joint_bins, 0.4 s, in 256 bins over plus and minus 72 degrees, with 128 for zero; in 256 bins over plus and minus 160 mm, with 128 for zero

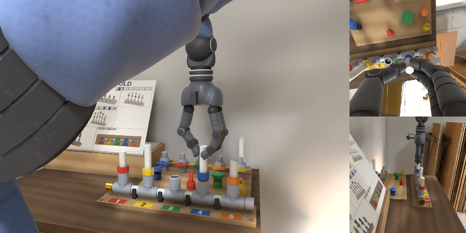R joints 135 36 -125 129 -65 24 -95, 590 -179 986, 0 -2 -100, 2 -100 2, 5, tips 0 -15 176, 15 13 177, -15 13 177. Torso joints 568. Camera -35 -471 1168, 85 51 -14, 51 -86 -1

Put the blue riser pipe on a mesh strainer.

126 131 131 128 126 126 202 0 128 128 128 128 128 128 128 128 128 127
